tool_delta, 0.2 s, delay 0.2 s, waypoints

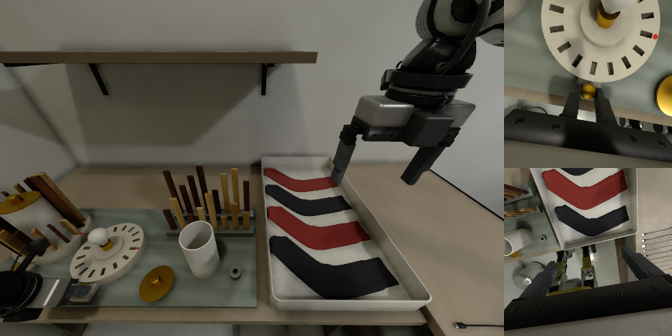R 203 172 221, 0 100 0, 100 0 -2, 110. L -443 498 167, 0 94 34, 100 0 0, 24. Base. Camera 548, 0 58 82, 100 0 0

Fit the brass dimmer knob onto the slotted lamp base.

R500500500 L498500513500501500476 B500500500
